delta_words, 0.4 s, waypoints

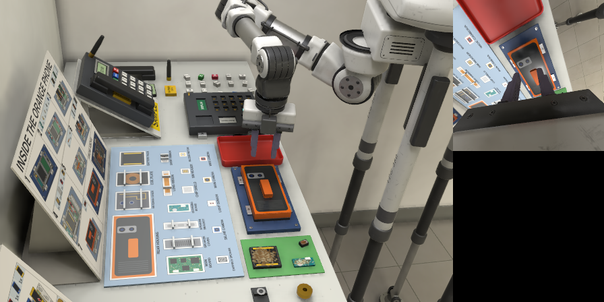R 132 663 926, 1 100 1, 100 0 -7, 34. Base. Camera 777, 4 58 81, 100 -7 0

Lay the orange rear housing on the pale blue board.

R right 8 down 41 near 38 tipnear 1 ccw 13 B500500500
